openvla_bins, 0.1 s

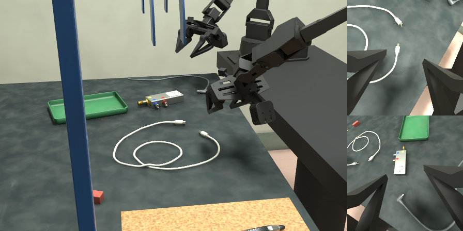R 38 -195 1410, -56 81 -17, -65 -31 69, 66. L 119 -16 1120, -32 52 79, 85 -20 48, 66. Camera 541, -1 -91 -42

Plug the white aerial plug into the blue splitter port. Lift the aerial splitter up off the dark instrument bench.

124 138 122 136 137 125 255 124 130 131 125 129 130 255
